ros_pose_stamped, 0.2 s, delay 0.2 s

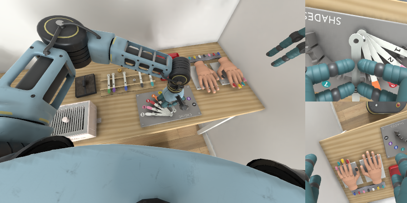R 385 -352 1163, 0 0 -100, 0 100 0, 112, tips 19 -66 131, 19 66 131, -19 66 131, -19 -66 131. L 368 -53 877, 0 0 -100, -44 90 0, 2, tips 19 9 109, 19 -10 109, -19 -9 109, -19 9 109. Base. Head 6 63. Camera 116 5 1372, 45 5 -89, 11 -99 0
right_pose: {position: {x: 0.3847, y: -0.3523, z: 1.1631}, orientation: {x: 0.000, y: -1.000, z: -0.001, w: 0.001}}
right_gripper: {position: 0.1117}
right_thumb: {thumb_x: 0.0186, thumb_y: -0.0658, thumb_z: 0.1312}
right_index: {index_x: 0.0186, index_y: 0.0657, index_z: 0.1312}
right_middle: {middle_x: -0.0186, middle_y: 0.0657, middle_z: 0.1312}
right_ring: {ring_x: -0.0186, ring_y: -0.0657, ring_z: 0.1312}
left_pose: {position: {x: 0.3676, y: -0.0525, z: 0.8774}, orientation: {x: 0.227, y: -0.974, z: -0.001, w: 0.001}}
left_gripper: {position: 0.0024}
left_thumb: {thumb_x: 0.0185, thumb_y: 0.0090, thumb_z: 0.1087}
left_index: {index_x: 0.0186, index_y: -0.0096, index_z: 0.1087}
left_middle: {middle_x: -0.0186, middle_y: -0.0094, middle_z: 0.1090}
left_ring: {ring_x: -0.0186, ring_y: 0.0091, ring_z: 0.1090}
base: {forward: 0.0000, left: 0.0000, turn_left: 0.000}
head: {pan: 0.107, tilt: 1.098}

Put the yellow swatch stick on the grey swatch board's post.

left_pose: {position: {x: 0.3635, y: -0.0435, z: 0.8746}, orientation: {x: 0.228, y: -0.974, z: -0.001, w: 0.001}}
left_gripper: {position: 0.0000}
left_thumb: {thumb_x: 0.0185, thumb_y: 0.0071, thumb_z: 0.1073}
left_index: {index_x: 0.0186, index_y: -0.0062, index_z: 0.1062}
left_middle: {middle_x: -0.0186, middle_y: -0.0055, middle_z: 0.1067}
left_ring: {ring_x: -0.0186, ring_y: 0.0055, ring_z: 0.1063}
